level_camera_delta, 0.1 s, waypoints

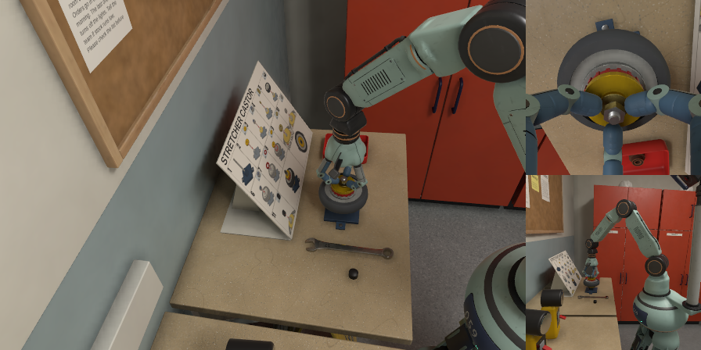R 120 774 715, 0 100 0, -59 0 80, 23, tips 0 -20 133, 17 10 132, -17 9 133. Base. Camera 886, -8 71 70, 99 11 0

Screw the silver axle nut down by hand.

R500500500501426500499t500500499i500500500m501499500 B500500500
